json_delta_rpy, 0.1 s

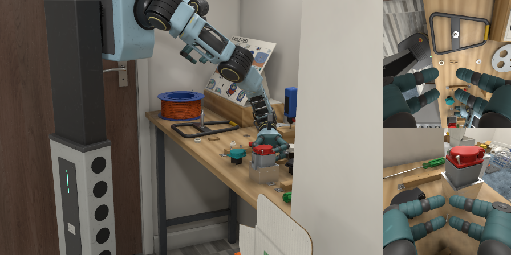R 308 -478 45, -68 -62 -38, -67 74 0, 4, tips 19 -10 109, 19 10 109, -19 10 109, -19 -10 109. L 440 -15 290, 0 1 -100, 89 -46 0, 22, tips 19 19 109, 19 -19 109, -19 -19 109, -19 19 109. Base. Camera -914 -1341 575, 68 68 -28, 71 -71 -1

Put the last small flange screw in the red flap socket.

{"right": {"position": {"x": -1.5, "y": -0.7, "z": -2.2}}}
